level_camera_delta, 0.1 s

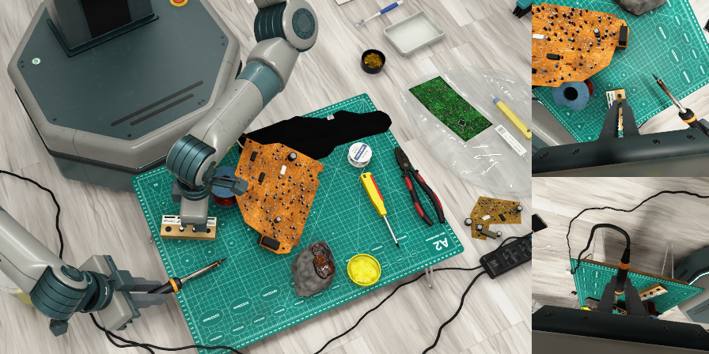R -181 1233 416, 47 84 28, -51 0 86, 19. L -104 1248 572, 0 100 0, -4 0 -100, 8. Base. Camera 1584, 2 88 48, 100 -2 0

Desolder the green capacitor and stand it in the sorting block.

R500500500500500500481 L503503500500500500492 B500500500
